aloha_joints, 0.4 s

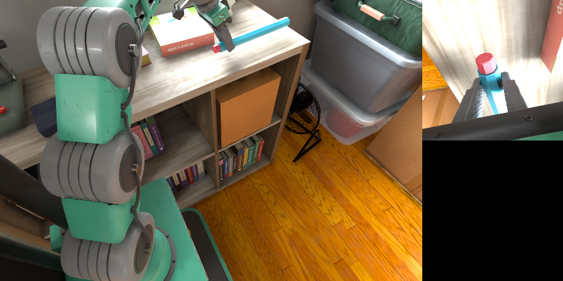R joints -56 30 1 66 42 62 11, 511 428 823, 39 2 -92, -8 100 -1, 29. Torso joints 230. Camera 190 -170 1245, 22 55 -81, 90 -44 -5
[-0.976, 0.531, 0.012, 1.147, 0.732, 1.083, 0.186, 0.26, 0.230]

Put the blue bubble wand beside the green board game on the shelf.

[-0.971, 0.520, 0.051, 1.180, 0.659, 1.036, 0.278, 0.00, 0.230]
